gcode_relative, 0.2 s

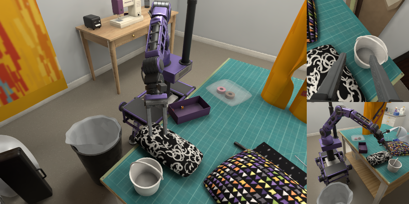R 636 455 203, 50 50 -71, 77 -63 10, 44. Camera 997 726 730, -59 -48 -65, -63 78 0

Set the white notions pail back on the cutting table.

M2
